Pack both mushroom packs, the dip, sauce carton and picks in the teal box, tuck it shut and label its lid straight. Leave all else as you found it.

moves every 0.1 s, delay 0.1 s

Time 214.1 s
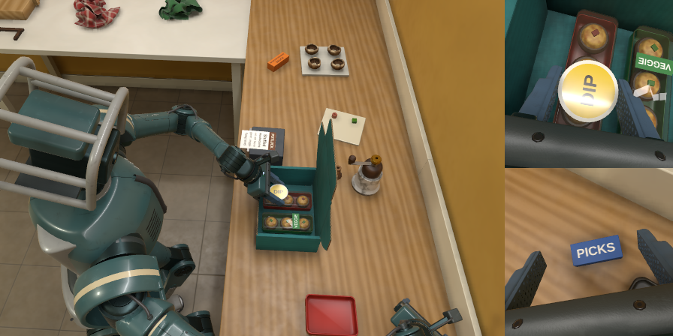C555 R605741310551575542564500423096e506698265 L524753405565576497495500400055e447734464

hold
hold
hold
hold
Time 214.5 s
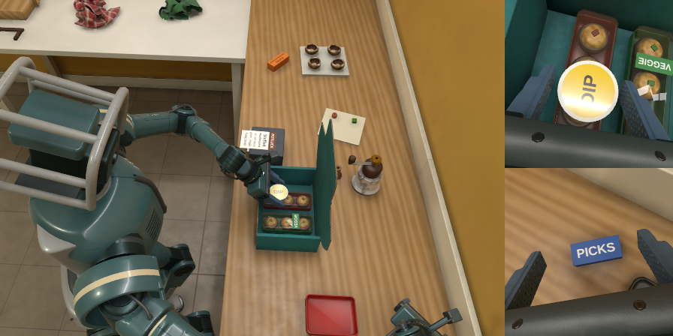C555 R605741310551575542564500423096e506698265 L524753405565576497495500400068e447734464

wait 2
R502508501 L499493500
R504517503500500500496 L497485500
R505526505 L496475500
R506529505500500500496 L495469500
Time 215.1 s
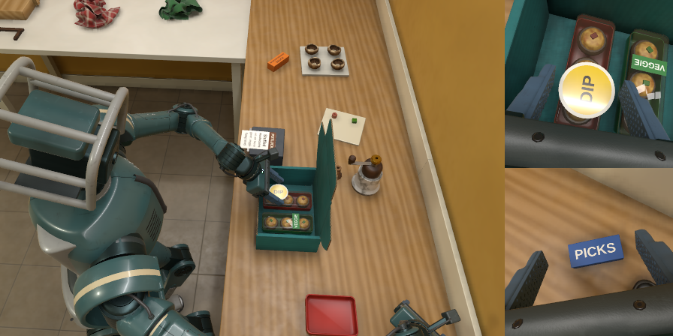C555 R607749312550575542564500423089e507700267 L523745405566575497495500400068e448732464

R505529504 L495467500
R504525503500501500496 L495470500
R502520502 L496477500
R501515501500500500496 L498485500
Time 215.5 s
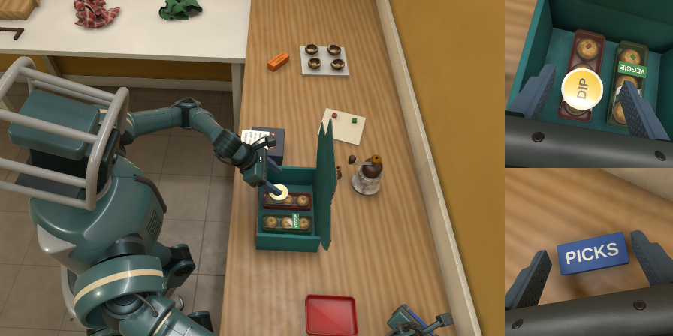C555 R608758313551575542564500423084e508705272 L521735405566575497496500400068e452726464

R501508500 L499493500
R501502500500500500496
hold
R500500500500500500496
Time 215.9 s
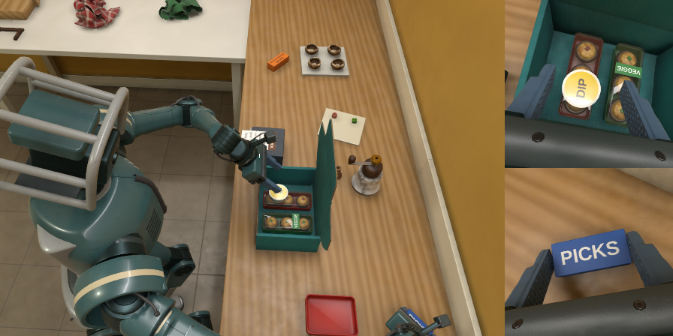C555 R609761313550575542564500423076e509707273 L521733405566575497496500400068e453725464

hold
R500500500500500500496
hold
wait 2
R500490500 L497501510500498500500
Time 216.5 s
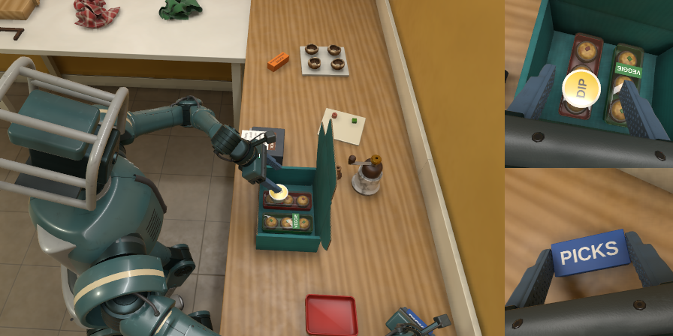C555 R609761313550575542564500423074e509707273 L521733405566575497496500400068e453725464

R500478500 L494501522500495500500
R500466501 L489501536500492500500
R499459500e499477493 L485502546500490500497
R496456500e496476490 L483503552500488500500
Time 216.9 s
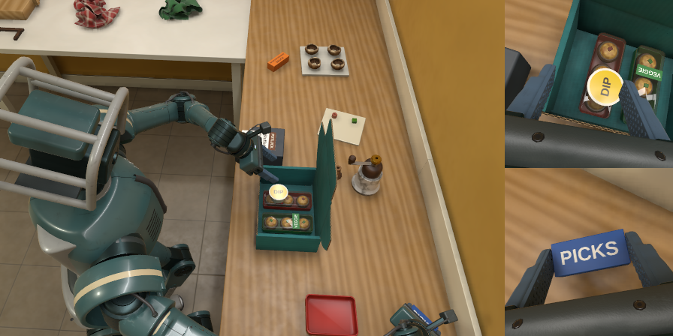C555 R608748313550575542564500423073e508700270 L517734419566575504506500400066e444725472

R489458500 L483504554500488500500
R474468500500501500500 L483503555500488500500
R459479500 L482503555500487500500
R449489501500501500500 L482503554500487500500e458487519
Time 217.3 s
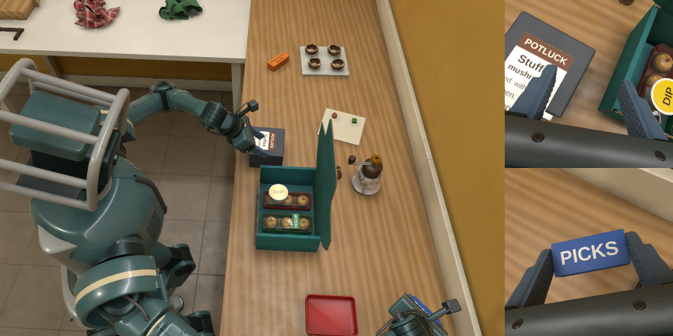C555 R598733313552575541563500422073e501693259 L509735442564575516524499403065e427724482

R446497502500502501500 L482503554500488500500
R445499505500502501500 L482503555500488500500
R445500508500502501500 L482503554500487501497
R446498513500502501500 L482503554500487500500
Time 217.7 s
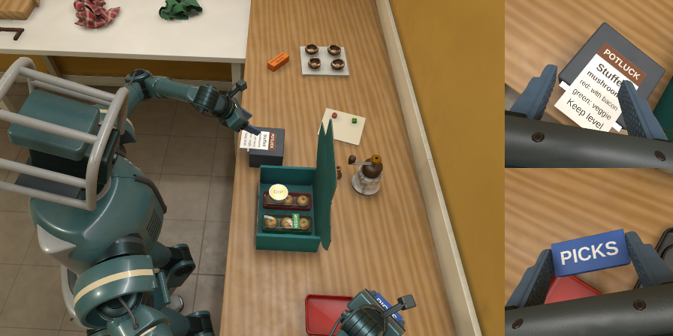C555 R572732316553575539560500420073e488692246 L500736468559576528544500410062e409717488

R448499518500503501500 L482503554500487500500
R451498524500504500500 L481503554500488500500
R454498529500504500500 L482503554500488500500
R456498533500504501500 L482503554500487500500
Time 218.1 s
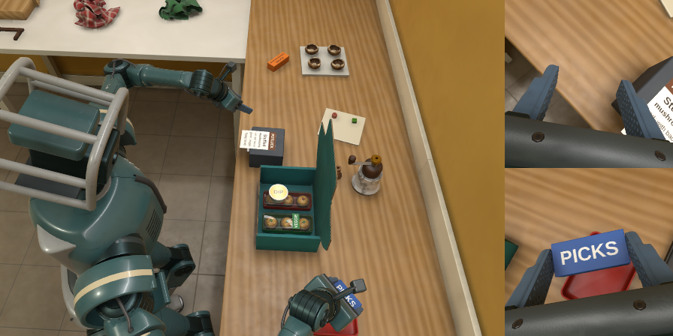C555 R551731327555575536555499416073e483692242 L493737492553576539559499420062e394709490

R458498535500504501500 L482503554500487500500
R459497536500504500500 L481504554500488501500
R459497536500505500500e527493523 L481503554501488501497
R460497536500505501500e532490530 L481503553501487500500
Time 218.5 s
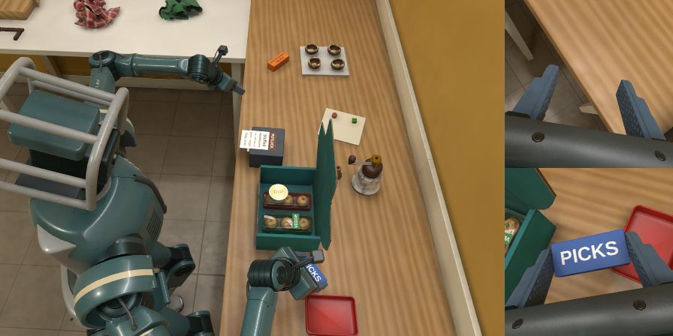C555 R536730340557575533550500413073e491691248 L486738512546576547572500430059e387702490

R460497537500505501500e536489538 L481504553500487500500
R461498537500505500500 L481504553499488500500
R463497539500505500500 L481503553500488500500
R469497543500505500500 L481503552500488500500
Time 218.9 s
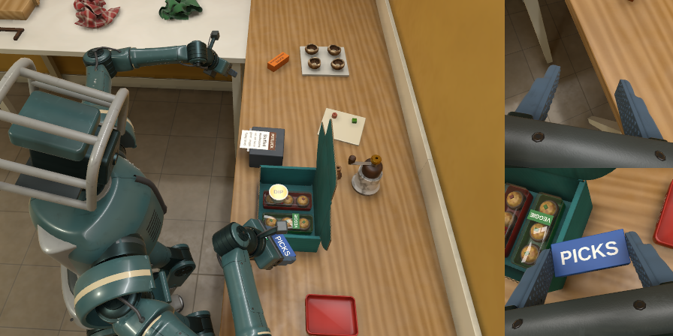C555 R519729356559575528543500410073e507686269 L478739535536576554583500445059e385700490

R476497547500505500500e528488576 L481505551500488500500
R488497551500504500500 L482504549500488500500
R500497552500504500500 L484503545500489500500
R512498549501504500500 L488502533500492500500e512505502
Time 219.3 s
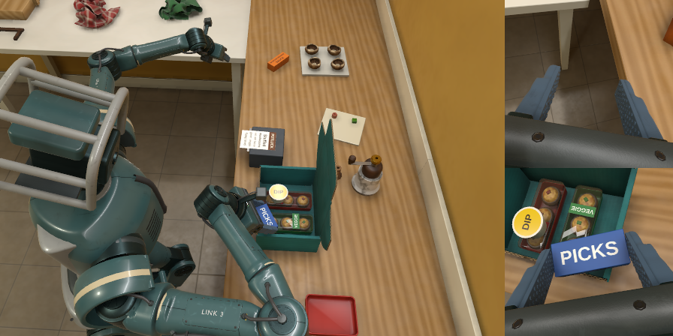C555 R513727378561576524537499407073e517683299 L470741557526576560592500460059e389704490

R519498543501503500500 L492501521500495500500e508503501
R518499531 L496500510501497500500e503501500
R513499519500501500500 Le501500500
R507500509 L500499500
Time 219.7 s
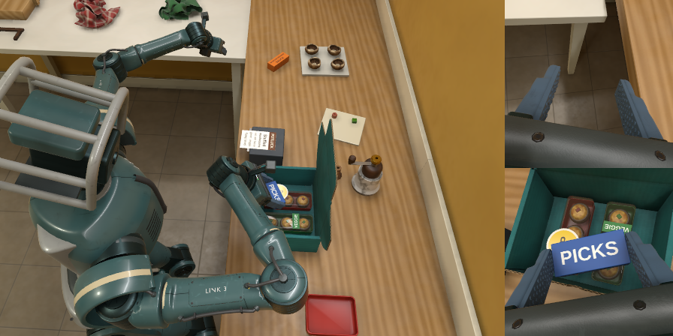C555 R520727392562576522533500406073e517683311 L468741563523575561594500465059e391705491

hold
hold
hold
hold
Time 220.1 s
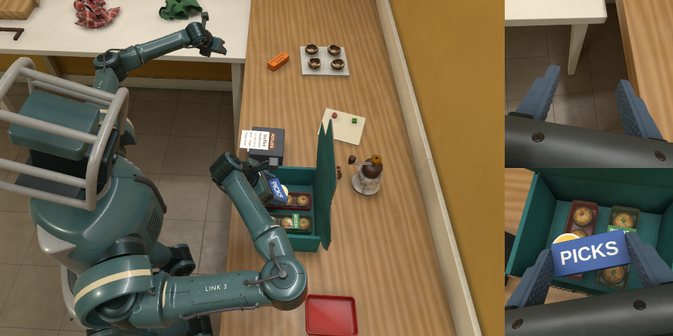C555 R521727392562576522533500406073e517683312 L468741562523575561594500465059e391704491

hold
B500503497
B499508491
B498514484
B497519477
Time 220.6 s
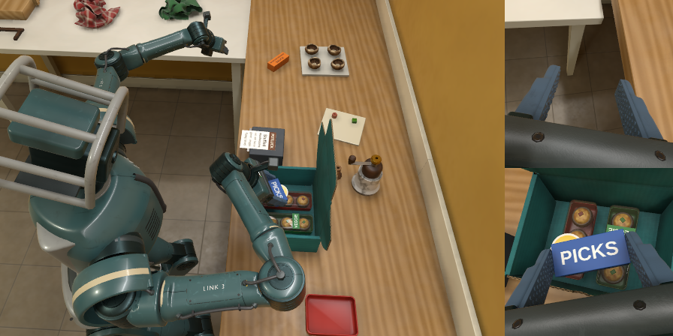C555 R520727392562576520531500405073e514683312 L471741564525575561593500462059e393704494

B497524472
B497529467
B497532463
B496534460
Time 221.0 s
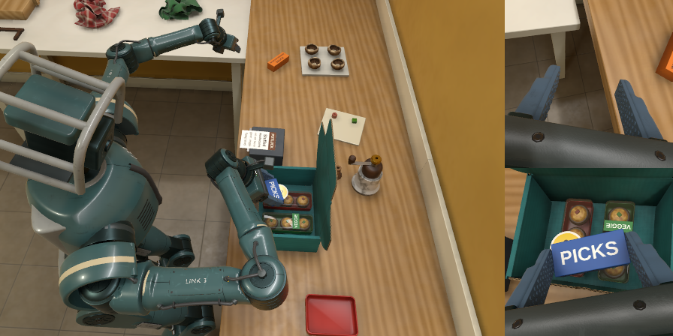C555 R518727392564576514522500402073e505683313 L486741568530575558589500454059e401704506

B496536459
B496537458
B496536459
B496534460
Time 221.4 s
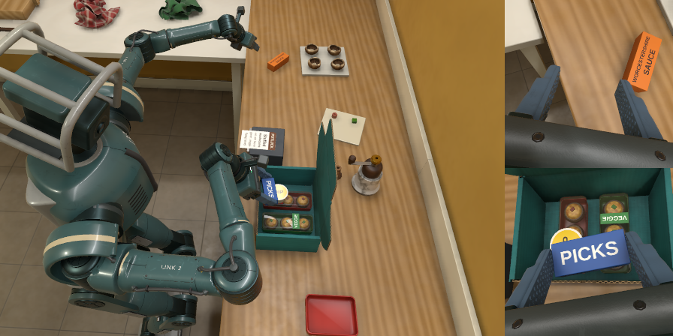C555 R515727393565576505508500400073e492683315 L507741571538575553581500442059e413704520

B497532463
B497529466
B497525471
B498520476
